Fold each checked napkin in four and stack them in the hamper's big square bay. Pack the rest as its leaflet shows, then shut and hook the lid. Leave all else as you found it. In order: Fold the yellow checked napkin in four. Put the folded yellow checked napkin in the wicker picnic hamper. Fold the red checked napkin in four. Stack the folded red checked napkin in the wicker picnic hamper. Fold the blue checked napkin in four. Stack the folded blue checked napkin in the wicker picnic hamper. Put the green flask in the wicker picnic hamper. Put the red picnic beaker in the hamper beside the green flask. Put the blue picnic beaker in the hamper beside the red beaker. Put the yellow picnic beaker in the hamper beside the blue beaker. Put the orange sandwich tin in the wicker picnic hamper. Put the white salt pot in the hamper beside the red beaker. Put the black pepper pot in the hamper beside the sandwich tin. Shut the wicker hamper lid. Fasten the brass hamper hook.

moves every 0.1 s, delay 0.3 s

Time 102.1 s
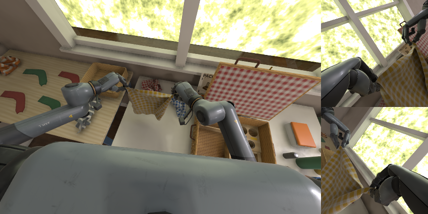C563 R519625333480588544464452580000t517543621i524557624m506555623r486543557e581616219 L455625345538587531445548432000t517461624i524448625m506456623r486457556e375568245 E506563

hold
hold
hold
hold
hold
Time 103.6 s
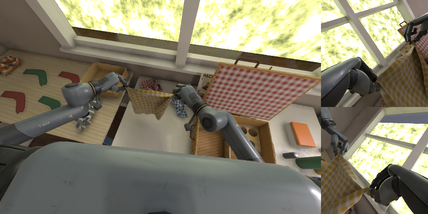C563 R520625333465573558465432565000t517543621i524557624m506555623r486543557e595608218 L455625345538587531445548432000t517461624i524448625m506456623r486457556e375568246 E506563

R505501500512496508500e517477533
R503500500512496508500e508486528
R502501500512495508500e504490528
R502501500512495507500e502489534
R502501500512495507500e499486541
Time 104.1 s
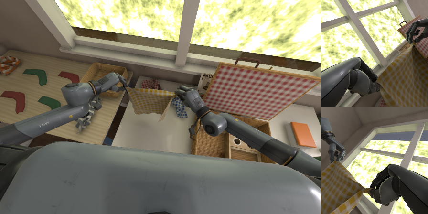C563 R522626333451553569472415545000t517543621i524556624m506555623r486543557e616590239 L455626345537587531445548432000t517461624i524448625m506456623r486457556e375568245 E506563

R503502501512495508500e495485546
R503502501511496507500e491488544
R502501501507498504500
R500500500502499501500e498497509
R500500498
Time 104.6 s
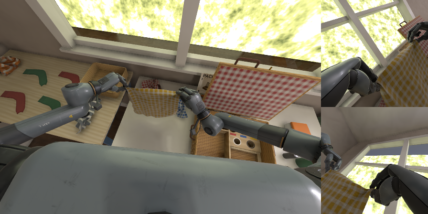C563 R523626333438528573483404522000t517543621i524556624m506555623r486543557e616583259 L455626345537587531445548432000t517461624i524448625m506456623r486457556e375569245 E506563

hold
R500500499
hold
R500500501
R500501501
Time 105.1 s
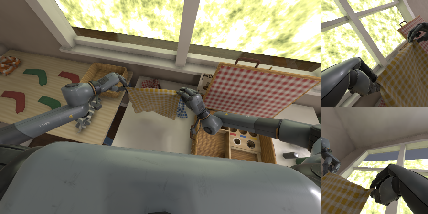C563 R524626334435522573485402516000t517543621i524556624m506554623r486543557e615581266 L455625345538587531445548432000t517461624i524448625m506456623r486457556e375568246 E506563

hold
hold
hold
hold
hold
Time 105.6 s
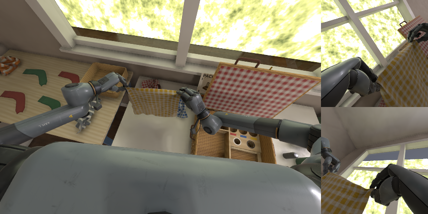C563 R524626334435522573485402517000t517543621i524556624m506554623r486543557e615581266 L455626345538587531445548432000t517461624i524448625m506456623r486457556e375568245 E506563

hold
hold
hold
hold
hold
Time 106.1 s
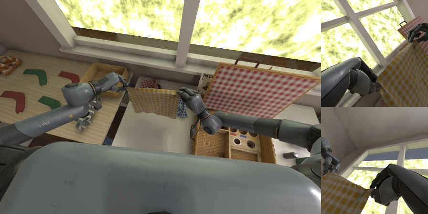C563 R524626334435522573485402517000t517543621i524556624m506554623r486543557e615581266 L455626345538587531445548432000t517461624i524448625m506456623r486457556e375568245 E506563

hold
hold
hold
hold
hold
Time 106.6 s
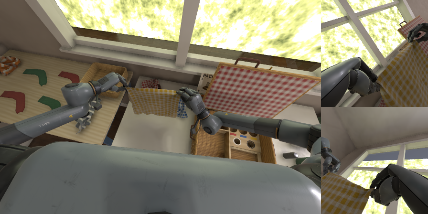C563 R524626334435522573485402517000t517543621i524556624m506554623r486543557e615581266 L455626345538587531445548432000t517461624i524448625m506456623r486457556e375568245 E506563

hold
hold
hold
hold
hold
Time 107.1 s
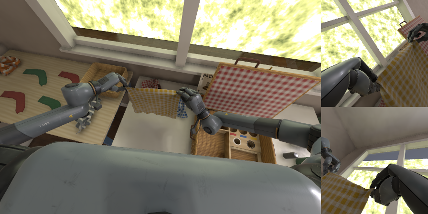C563 R524626334435522573485402517000t517543621i524556624m506554623r486543557e615581266 L455626345538587531445548432000t517461624i524448625m506456623r486457556e375568245 E506563

hold
hold
hold
R498500514500502500500 L499501514
R496500527500504500500 L497501529
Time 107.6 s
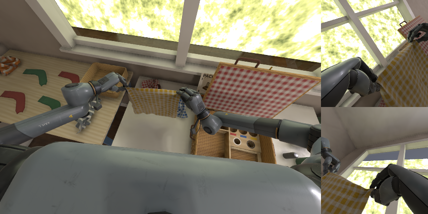C563 R524626334435522573485402517000t517543621i524556624m506554623r486543557e615581266 L455626345538587531445548432000t517461624i524448625m506456623r486457556e375568245 E506563

R495502530500505500500 L496502533
R495504527500506500500 L496504530
R495504522500506500500 L497504524
R496504516500505500500 L498503518
R497504511500505500500 L498504513
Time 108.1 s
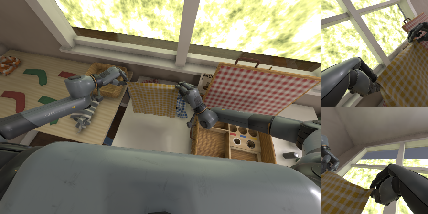C563 R522627344440522577487402517000t517543621i524556624m506554623r486543557e612584269 L454627356538587531445548432000t517461624i524448625m506456623r486457556e376569254 E506563

R497505509500506500500 L498505510
R497507507500506500500 L498506508
R498507504500505500500 L499507504
R499509498499505499500 L498509499
R498510493498505499500 L498510494
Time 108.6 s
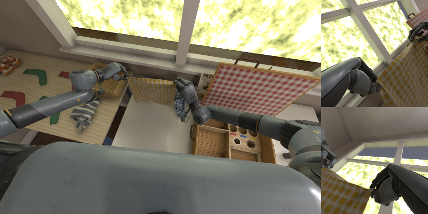C563 R520630353448522583489402518000t517543621i524556624m506554623r486543557e606589272 L452629365538587531445548432000t517461624i524448625m506456623r486457556e377571262 E506563

R497511488498504499500 L498512489
R497513485498504499500 L498514485
R497515484498504499500 L497515483
R496516483498504499500 L497515484
R496515483498504499500 L498514484500500501500
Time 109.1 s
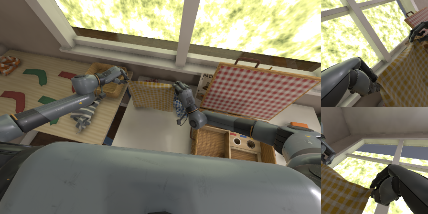C563 R519635350456525586489403522000t517543621i524556624m506554623r486543557e603594269 L451635362538587531445548432000t517461624i524448625m506456623r486457556e379575260 E506563

R497513484497503499500 L498513484499499502500
R497512484496503498500 L498512484499499503500
R497513483496503498500 L498513484499500503500
R497512483497502499500 L498513483498500502500
R496512483497502499500 L497512483498499502500
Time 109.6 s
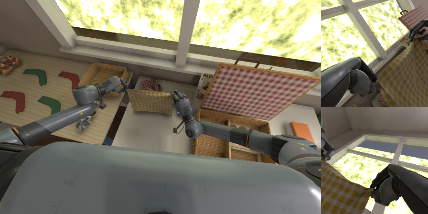C563 R518643341463530588489405527000t517543621i524556624m506554623r486543557e602599263 L450643353535588531445546431000t517461624i524448625m506456622r486457556e379579252 E506563

R496512483496502499500 L497512483499499503500
R496513482496503499500 L497513483499500503500
R497513483496503498500e497505493 L498513483499500502500
R497513483496502498500 L498513483498500502500
R497513483495502498500 L498513483498500503500
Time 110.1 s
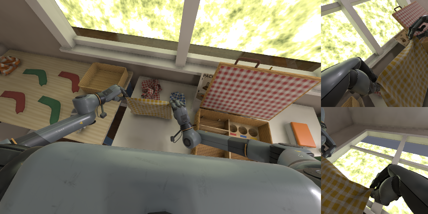C563 R516650332468537587488407535000t517543621i524556624m506555623r486543557e601603257 L448650344531591529443542429000t517461624i524448625m506456622r486457556e379580245 E506563

R497513484493503498500 L497514484
R496513484493502498500 L497514484499499502500
R496514483493502498500 L497514484499499502500
R497514484492502498500 L498514484499500502500
R497514484492502498500 L497515484499500503500
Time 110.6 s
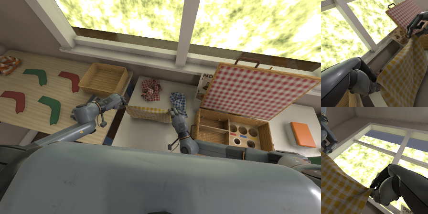C563 R514658322473547584486412545000t517543621i524556624m506555623r486543557e599605252 L447658335527593526442537428000t517461624i524448625m506456622r486457556e380582238 E506563

R497514484493502498500 L497515483
R496514484493502498500 L498515484499499502500
R497514484493502498500 L498515484498499502500
R497514484493502498500 L497515484499500502500
R497515485492502498500 L497515484499500503500
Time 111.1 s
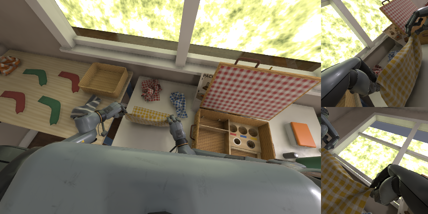C563 R513666313479559578485419557000t517543621i524557624m506555623r486543557e598608246 L445666325523594525441534427000t517461624i524448625m506456622r486457556e383584231 E506563

R497514486493502498500 L498515485
R498509491496502499500 L499509491
hold
hold
hold
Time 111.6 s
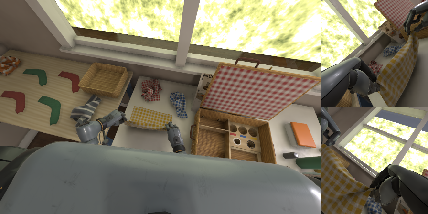C563 R511674305484569570484428568000t517543621i524557624m506555623r486543557e596610240 L444674317519595523440530426000t517461624i524448625m506456622r486457556e387587224 E506563

hold
hold
hold
L500500501
hold
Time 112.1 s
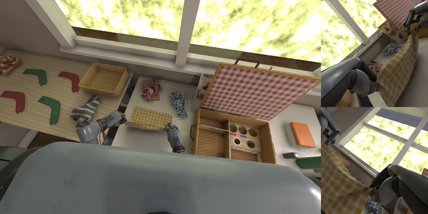C563 R511674305484570570485428568000t517543621i524557624m506555623r486543557e595610239 L444674317519595523440530426000t517461624i524448625m506456622r486457556e387587223 E506563

hold
hold
R501501503 L501500508
R501502507 L503501517
R501503511 L504503521
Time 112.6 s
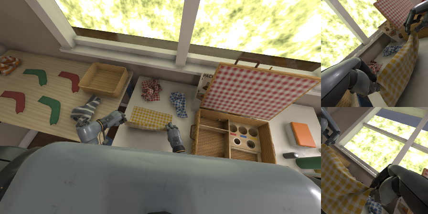C563 R511674305484569570485428568000t517543621i524557624m506555623r486543557e595610239 L444674317519595523440530426000t517461624i524448625m506456622r486457556e387587224 E506563

R502504512 L503504521
R502504512 L503505520
R502504511 L503505519
R503506512498500499500 L503505519
R503507515497501499500 L503507519
